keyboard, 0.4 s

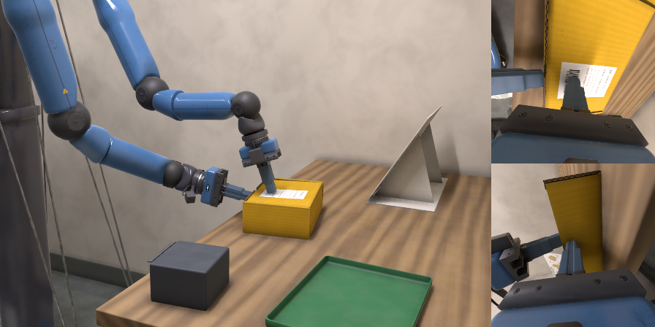R 12 390 1290, 94 19 -27, -19 98 5, 0. L 70 362 1273, 30 95 -8, 91 -32 -25, 0. Base. Camera 454, 0 23 97, 100 -1 0

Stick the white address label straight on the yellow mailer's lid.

R> a21 r5 s9 L> d2 r38 w16
